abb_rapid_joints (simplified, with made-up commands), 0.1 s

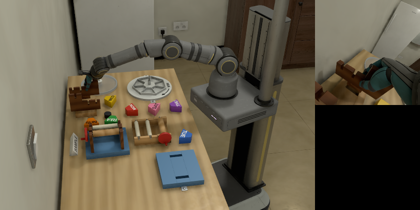R joints 21 64 -2 45 -43 57 113, 617 -325 886, 33 -11 -94, -30 -95 1, 8, tips 13 28 105, 21 48 106, 5 49 106. Torso joints 524. Base. Camera 1053 1269 1887, -38 -74 -56, -89 46 0
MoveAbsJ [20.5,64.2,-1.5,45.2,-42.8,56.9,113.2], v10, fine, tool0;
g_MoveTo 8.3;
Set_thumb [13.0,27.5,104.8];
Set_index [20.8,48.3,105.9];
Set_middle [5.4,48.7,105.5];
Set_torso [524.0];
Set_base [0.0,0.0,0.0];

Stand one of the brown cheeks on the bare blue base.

MoveAbsJ [20.5,63.3,-1.5,45.7,-42.8,57.2,113.0], v40, fine, tool0;
g_MoveTo 0.0;
Set_thumb [13.7,34.4,103.1];
Set_index [20.0,44.6,104.7];
Set_middle [5.2,46.1,104.6];
Set_base [-0.1,0.1,0.0];
